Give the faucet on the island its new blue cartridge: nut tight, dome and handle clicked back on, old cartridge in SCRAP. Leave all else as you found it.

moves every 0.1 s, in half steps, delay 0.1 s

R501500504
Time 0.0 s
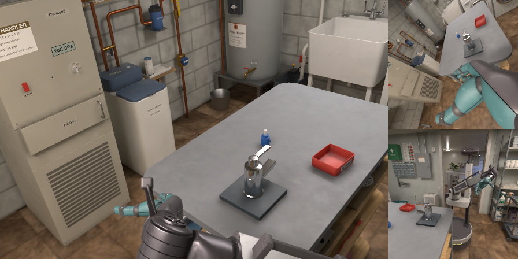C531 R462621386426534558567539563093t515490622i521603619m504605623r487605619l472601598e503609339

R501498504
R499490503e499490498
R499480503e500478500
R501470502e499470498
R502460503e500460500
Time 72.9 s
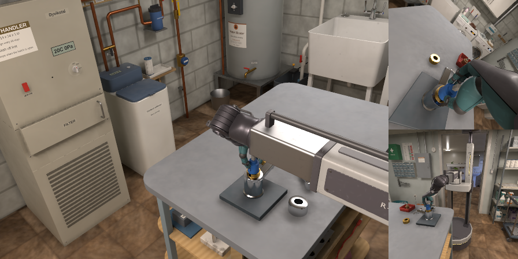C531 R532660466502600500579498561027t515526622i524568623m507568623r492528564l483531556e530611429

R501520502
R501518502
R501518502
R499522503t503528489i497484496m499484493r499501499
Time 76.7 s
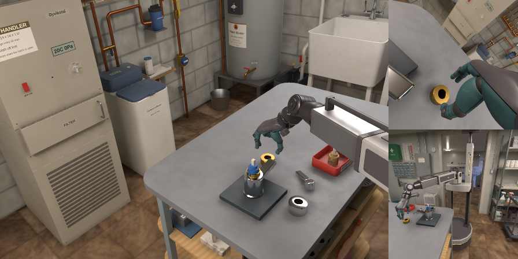C531 R552679509504600506421500562062t515509621i524586623m506586623r492532578l482532570e582627468

R500502500
hold
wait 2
R501514502
R503530501i500498500m500498500
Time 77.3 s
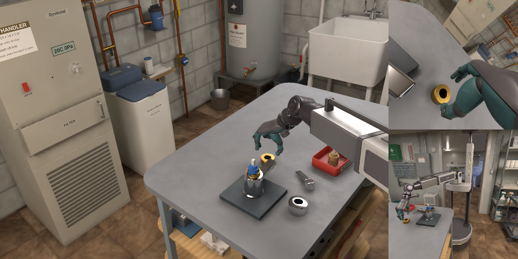C531 R552680509504600506421500562062t515509621i524586623m506586623r492532578l482532570e582628468

R502540499t500503500i500495500m500495500
R502540499t500507500i500492500m500491500
R500534500t500510501i500490500m500489500
R501526502t500509501i500489500m500489500
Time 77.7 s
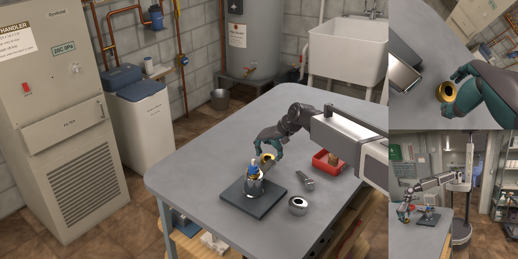C531 R552688508504600505421500562052t515513622i524580623m506580623r492532578l482532570e582635468

R500516500t500507500i500489500m500501500
R500510500t500499500i499499500m500499500
Rt501506498i499497499m500496498r500499496l501500498
Rt501514497i498493499m500490498l501499496
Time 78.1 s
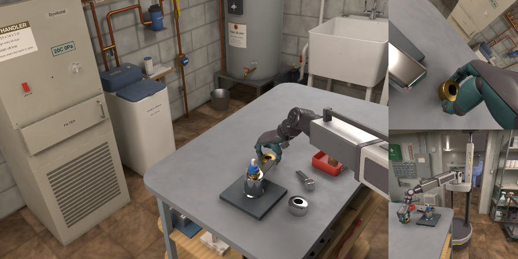C531 R552691509504600506421500562046t515516622i524576623m506577623r492532578l482532570e582637468

Rt501516497i499491499r500499496l502499496
Rt501518496i499489499m500489498r500499496l502499496
Rr500499496l502500496
Rt502519496r500499496l501499496
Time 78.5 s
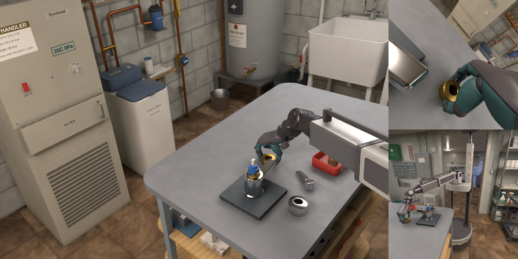C531 R552691509504600506421500562044t515516622i524575623m506575623r492531574l483531566e582637468

Rr500499496l501499496
Rr500499496l500499496
R500494500501498497500
R500478500502498496500r500499496
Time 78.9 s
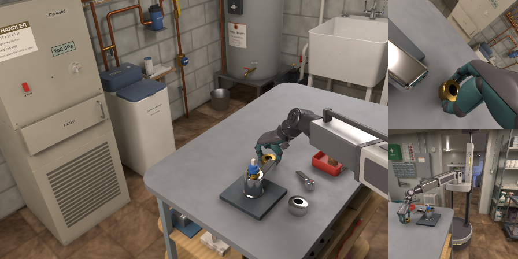C531 R552691508505600506421500561043t515516622i524574623m506574623r492529569l484530560e582637468

R497452495510490493500r500499496l500501499
R493428486518474491500
R488416474523454492500t501519496r500500496l500501499
R485420467522438493500
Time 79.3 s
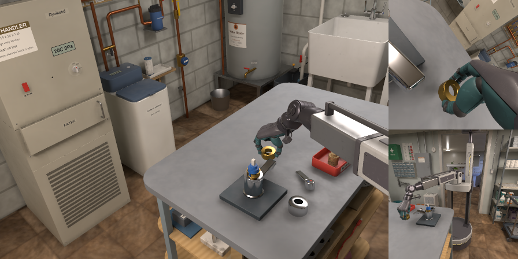C531 R551680507508598515414499551043t515516622i524574623m506574623r492528566l483530558e581630465

R485428459517428496500
R482432455513424498500
R478438450509424499500
R475444445506424498500
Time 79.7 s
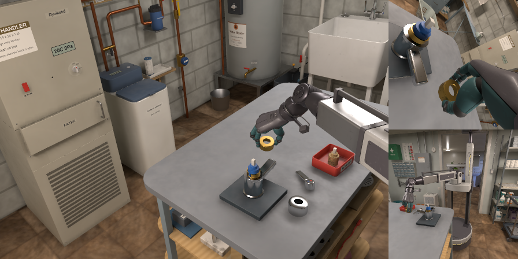C531 R548664498499595530400498502043t515516622i524574623m506574623r492529565l483531557e584617462

R474448443501424497500
R472452440495424496500
R471458438490424492500
R468464437486424490500
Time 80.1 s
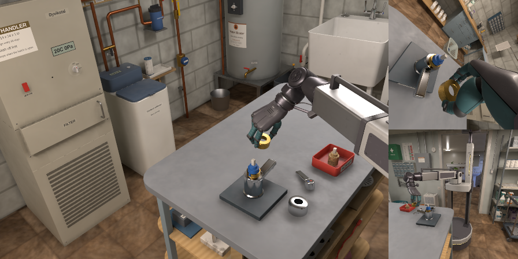C531 R542654485486595527413501450043t515516622i524574623m506574623r492529565l483531557e581608465

R466472434484428487500
R461482430481436482500
R465496437482452481500
R476514456485472481500
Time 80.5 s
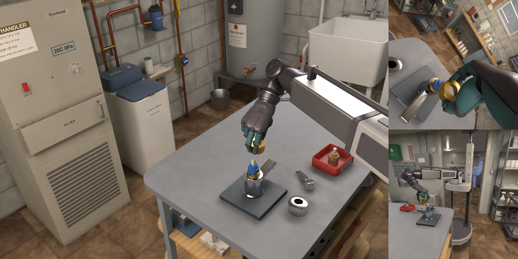C531 R535649470487599510447501415043t515516622i524574623m506574623r492529565l483531557e566601469

R487520477489488488500
hold
hold
R500500500499500498500
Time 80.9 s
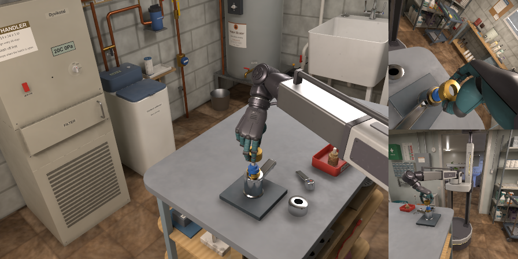C531 R532651466493600503454500411043t515516622i524574623m506574623r492529565l483531557e557603469

hold
hold
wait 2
R500508500
R499518498
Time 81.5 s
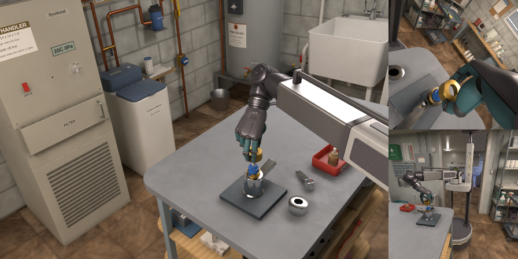C531 R532651466494600503454500411043t515516622i524574623m506574623r492529565l483531557e556604469

R499528498498500501500
R500536500
R501538502
R499534503
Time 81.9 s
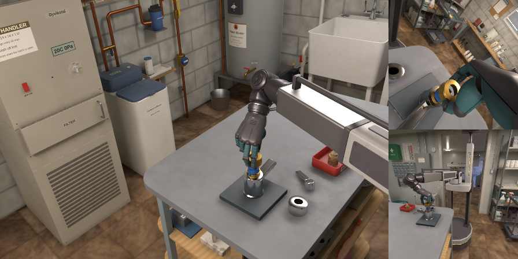C531 R532657465494600502454499411043t515516622i524574623m506574623r492529565l483531557e556608469

R501530502
R500524500
R500518500
R501514502
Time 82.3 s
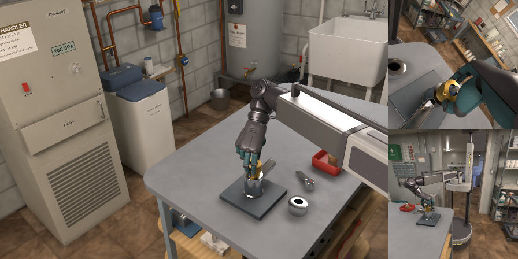C531 R532663465494600502454499411043t515516622i524574623m506574623r492529565l483531557e556614469

R501508502
hold
hold
R499500503500528500500
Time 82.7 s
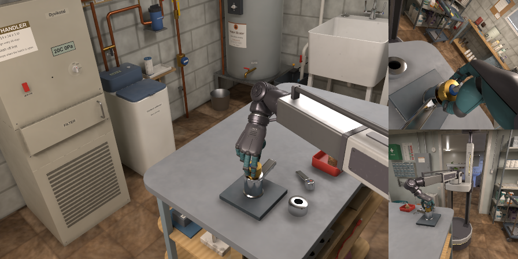C531 R532665465494600502454499411043t515516622i524574623m506574623r492529565l483531557e556615469

R498502501500558500500
R498502501500590500500
R498502504500612500500
R498502504500622500500
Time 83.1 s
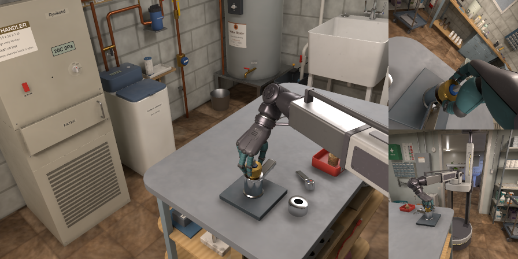C531 R532665465497600505413500451043t515516622i524574623m506574623r492529565l483531557e567615457

R498500504500624500500
R499500503502624499500t503518496r499500498l501500500
R499502503503624501500
R499502503503622501500t503519496
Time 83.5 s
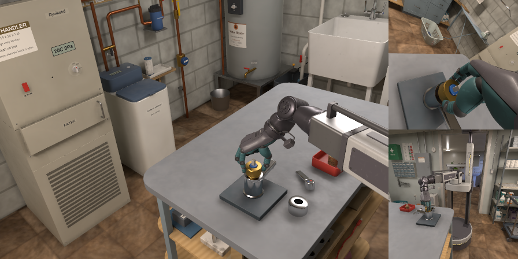C531 R532665466502600505404501526043t515516622i524574623m506574623r492528564l483531557e571615441

R499500503503620501500
R499500503502618499500
R499502503502618499500
R501502504501620497500
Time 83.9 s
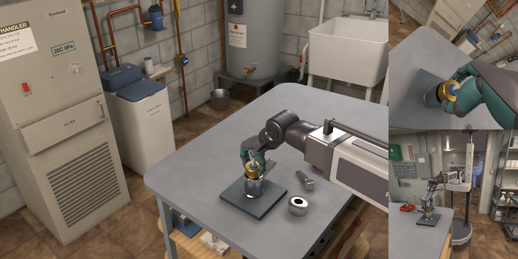C531 R532665466505600502457500590043t515516622i524574623m506574623r492528564l483531556e562615423

R501502504501622497500t502516497i499491499m500492498
R499500503502600496500t501507499i499496499m500497499r500500499l500500501
R499500503501568497500t499500500i500501500m500501500r500500501l500500501
R499500503499548498500t501500500r499500500l501500500
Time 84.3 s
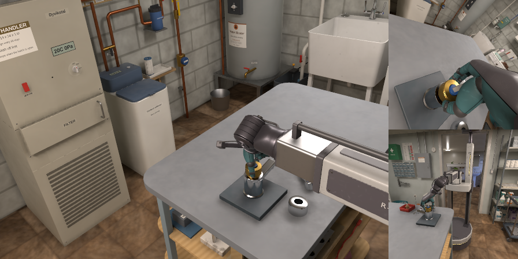C531 R532665466505600498535500594045t514515622i524575623m506576623r492528564l483531557e541615422

R501500502500490500500t501499500i500501500m500501500r500500499l501500500
Ri500501500r500500499
Rt501498500i500502500m500502500
Rt500495500i500506500m500506500r500500503l500500502
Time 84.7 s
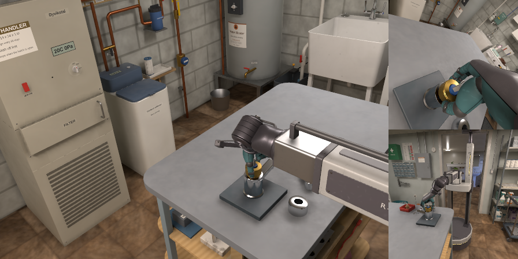C531 R532665466505600499531500595048t515514622i524576623m506577623r492528565l483531556e542615421

Ri500506500l500500508
Rt500498500m500504500r499502508l500500506
R501500502500494500500t500502500m500501500r500501506l500501510
R499500503499472498500t500503500
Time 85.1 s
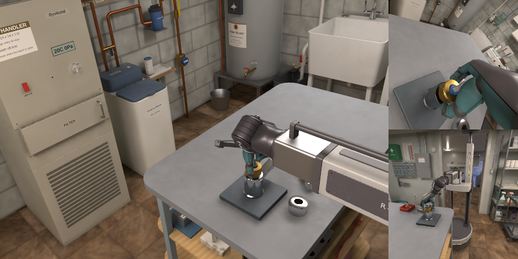C531 R532665466505600499531500595057t515510622i524582623m506582623r492529571l483530562e542615422

R499500503498446497500r500501503
R500500500498416497500r500501503l500502504
R502500499500394500500l500501502
R503500501499384503500r499501502l500501502
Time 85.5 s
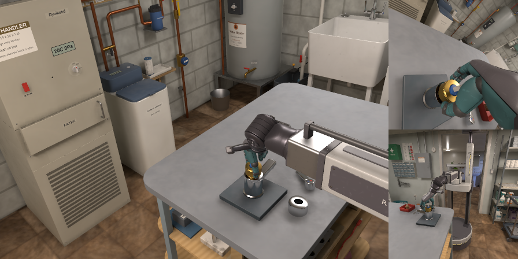C531 R532666466508600500485501599055t515512622i524582623m506582623r492530576l482532568e550615420

R504500502499384503500l500500502
R504498502499384503500
R502498503499384503500r500500501
R502500503499382503500
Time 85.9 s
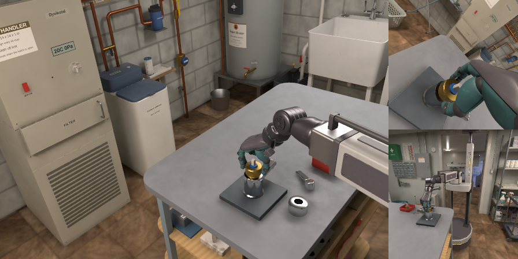C531 R533665466505600506417501556055t515513622i524582623m506582623r491531578l482532570e567615428

R499500503498382501500t500502500i499499500m500498500
R499500503498382501500t500505500i499496500m500495500
R499500503497382502500m500495500
R502502503496382501500i500496500m500494500
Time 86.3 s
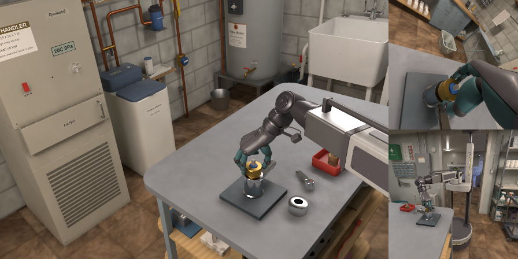C531 R532665466499600508403501475050t515515622i523580623m506580623r491531579l482532571e570615447

R502500503497388499500i500501500m500494500
R502500503497406499500t500500499i500499500m500497500r500500499
R501500502496436498500t500506499i500495500m500494499r500499497l501500498
R503500501496490498500t501513497i500491499m500491497r500499496l502499496
